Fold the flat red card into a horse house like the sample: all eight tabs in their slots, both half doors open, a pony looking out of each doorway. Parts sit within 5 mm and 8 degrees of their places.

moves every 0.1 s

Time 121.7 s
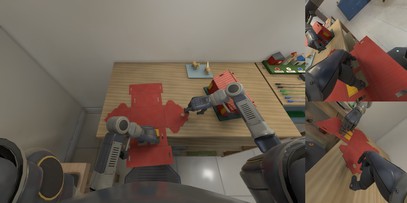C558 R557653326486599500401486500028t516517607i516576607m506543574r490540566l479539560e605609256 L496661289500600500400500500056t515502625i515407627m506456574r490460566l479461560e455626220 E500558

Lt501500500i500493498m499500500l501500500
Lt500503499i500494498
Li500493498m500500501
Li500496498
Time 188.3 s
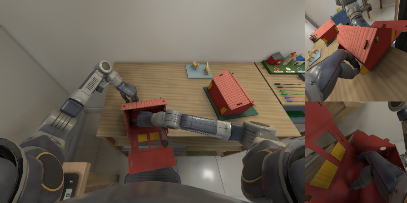C558 R490660317494591541400495496081t509500624i519595625m506595625r490541564l479539559e593607283 L469650342502599484403506524000t515460624i521449623m507440625r490460566l478461559e414605291 E500558

L501501506500496501500t501499500i499503499e498498501
L496501507500495501500t501497499i500501499e496497500
L494501508500495500500
L494501508500495500500t501497499
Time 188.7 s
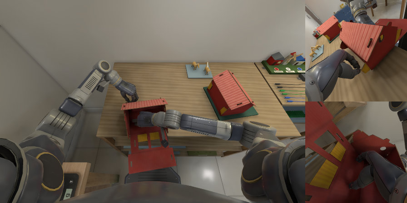C558 R490660317494591541400496496081t509500624i519595625m506595625r490541564l479539559e593607283 L468650345502599484402505517000t515460624i521449623m507440625r490460566l478461559e414604291 E500558

L494501508500496501500
L494500507500496501500
hold
L498501502
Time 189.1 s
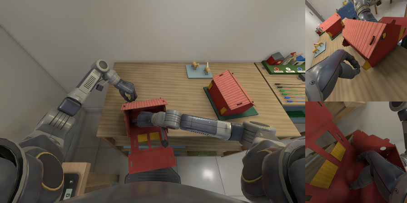C558 R490660317494591541400495496081t509500624i519595625m506595625r490541564l479539559e593607282 L466650347502599485401504513000t515459624i521448623m507440625r490460566l478461559e413604292 E500558

hold
hold
L494499501500492501500
L487498501500485502500
L484498499500485501500
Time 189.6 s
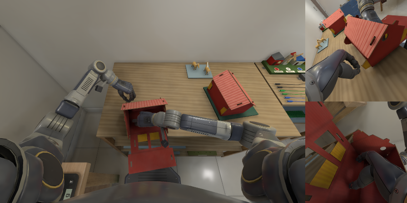C558 R490660317494591541400495496081t509500624i519595625m506595625r490541564l479539559e593607282 L464649347502599485400502501000t515459624i521448623m507440625r490460566l478461559e411605288 E500558

L484499496500488501500
L485499495499492501500
L487500493499494501500
L490501491500494501500
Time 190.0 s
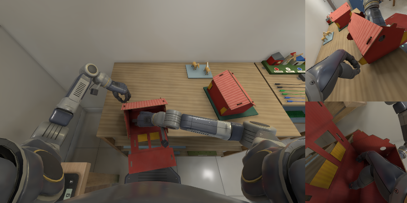C558 R490660317494591541400495496081t509500624i519595625m506595625r490541564l479539559e594607283 L458648344503599485401501487000t515459624i521448623m507440625r490460566l478461559e408609281 E500558

L495501490500494501500
L500500492499495501500e497505489
L504501494499496501500e498503493
L507501499500497500500i500504499
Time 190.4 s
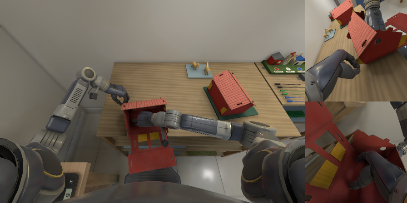C558 R490660317494591541400495496081t509500624i519595625m506595625r490541564l479539559e594607283 L457648340502599485402499479000t515459624i521449623m507440625r490460566l478461559e407611275 E500558

L510502502500498500500i500505499
L511502503t501497499i500505498
L511502503499498500500i500504498
L511502503499495501500i500502498
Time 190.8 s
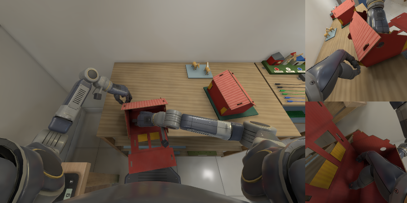C558 R490660317494591541400495496081t509499624i519594625m506595625r490541564l479539559e594607283 L461648341503599485403499475000t514462625i521453622m507440625r490460566l478461559e408612276 E500558

L510502503500494501500i500499499
L510502503500493501500i499497500
L510502502500492501500i499495501
L509502501499492502500i499496501
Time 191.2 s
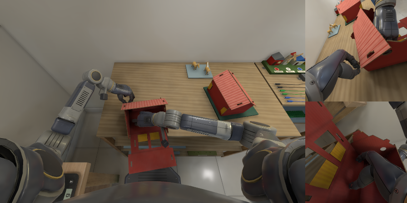C558 R490660317494591541400495496081t509499624i519595625m506595625r490541564l479539559e594607282 L465648342503599485406497465000t515460624i520449623m507440625r490460566l478461559e410613275 E500558

L508502501499491502500i500499501
L508502500500491501500i500501501
L508502500500492501500i501506500
L505502500i501509498
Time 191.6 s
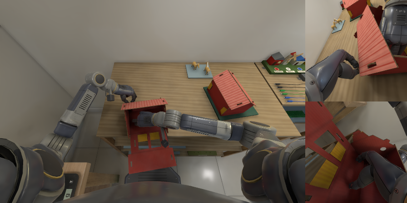C558 R490660317494591541400495496081t509500624i519595625m506595625r490541564l479539559e594607283 L468649342502599485412495453001t514460624i520448624m507440625r490460566l478461559e412615273 E500558

Lt503495498i501510497
L501502500500506499500t505491497i500508495
L500502499500513498500t506488496i499503498
L500501499500516497500t507489496i498497500
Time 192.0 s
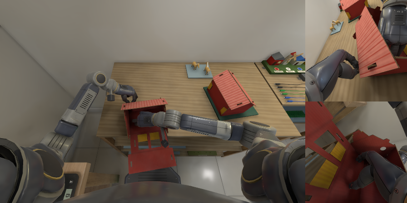C558 R490660317494591541400495496081t509500624i519595625m506595625r490541564l479539559e593607282 L469649342502599485408496460000t515456623i523451623m507440625r490460566l478461559e411615274 E500558

L500501499500517497500t505494498i498499499e496491513
L500501499500517497500t503500500
L500501499500516498500t502502501i499503499
L501501499500513498500
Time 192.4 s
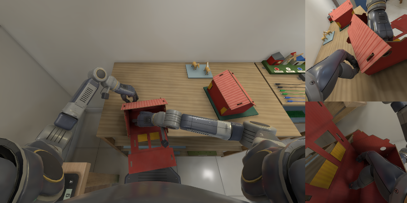C558 R490660317494591541400495496081t509500624i519595625m506595625r490541564l479539559e594607282 L469649341502599485401500484000t513456622i521447624m507440625r490460566l478461559e411611280 E500558

L501502497500510498500t503501501
L500502497500511498500
L499502498500511499500t506500500
L499503498499504500500t510500500
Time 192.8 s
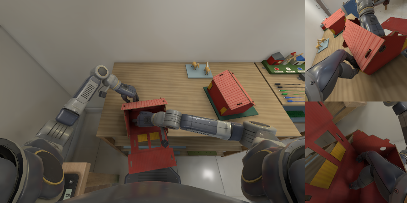C558 R490660317494591541400495496081t509500624i519595625m506595625r490541564l479539559e593607282 L470649340503599485400503500000t512456623i521448624m507440625r490460566l478461559e411609283 E500558

L500503498499497500500t514500500
L499502498500500500500t517500499
L498502498500506499500t518500499
L497502498500509499500t518501499
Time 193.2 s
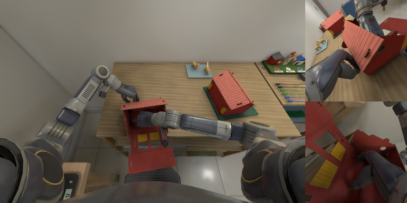C558 R490660316494591541400496496081t509500624i519595625m506595625r490541564l479539559e593607282 L470649340503599485400503503000t516456622i521447624m507440625r490460566l478461559e411609284 E500558

L496502498500508499500t517501500i500504498
L497502497499501500500t514501501i500508496
L498501496499494501500t509502502i499513494
L498501495499489502500t504503502i498516492e495505488
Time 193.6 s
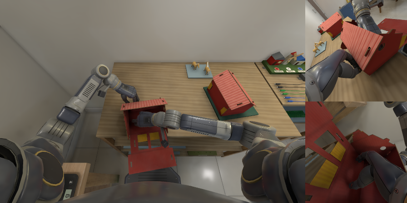C558 R489660316494591541400496496080t508500624i520595625m506595625r490541564l479539559e593607282 L470649340503599485400504505001t523460625i521448623m507440625r490460566l478461559e411609283 E500558

L498501496499487503500t496498500i498516492
L498502497499486503500t492494497i500510495
L499502498500486502500t493491496i501502499
L499502498500486502500t497493497i500499500
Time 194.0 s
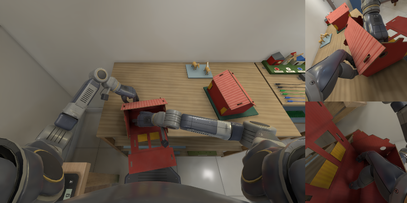C558 R490660317494591541400495496080t508500624i520595625m506595625r490541564l479539559e593607282 L470649339502599485401500484001t515462625i520452622m507440625r490460566l478461559e410612278 E500558

L499502499499486502500t500495498i501499501
L498501499499485502500i501499501
L499501498500484503500t503500500
L499501498500489502500t505500500
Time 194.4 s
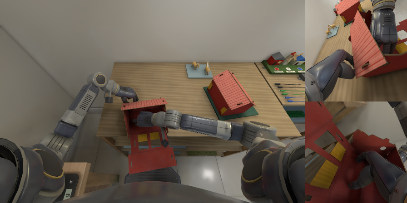C558 R490660317494591541400495496080t508500624i520595625m506595625r490541564l479539559e594607282 L470649338502599485407497463000t513457623i521450623m507440625r490460566l478461559e411615272 E500558

L500501499499497500500t508500501i501500500
L498501504499506499500t510501501
L496501511500512498500t511501501i500501499
L494500515501515498500i499502499
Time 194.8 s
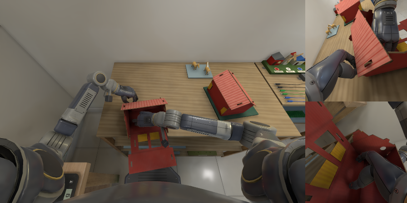C558 R490660317494591541400495496080t508500624i520595625m506595625r490541564l479539559e594607283 L469649341503599484405497468000t520459624i522449624m507440625r490460566l478461559e411613276 E500558

L493498515501517498500t500499499i499502499
L493497514500517497500t495497499
L493496512500517497500t494497499
L493496511501518497500e501482523
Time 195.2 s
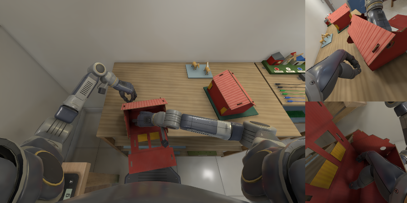C558 R490660317494591541400495496080t508500624i520595625m506595625r490541564l479539559e594607283 L466648346502599485400501494001t518460624i521448624m507440625r490460566l478461559e411607286 E500558

L494496510501517497500t498497499
L496497506500510498500
hold
hold
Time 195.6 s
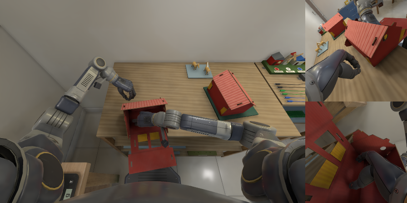C558 R490660317494591541400495496080t508500624i520595625m506595625r490541564l479539559e594607282 L465646348503599485401504511001t517460624i521448624m507440625r490460566l478461559e412602292 E500558

hold
L496499505500507499500
L494497509500514498500
L496498507500510499500
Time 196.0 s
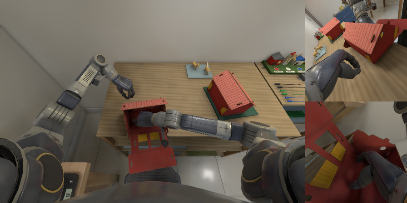C558 R490660317494591541400495496080t508500624i520595625m506595625r490541564l479539559e594607283 L464645351503599485403506523001t517460624i521448624m507440625r490460566l478461559e413599296 E500558

hold
L499501501500501500500
hold
hold
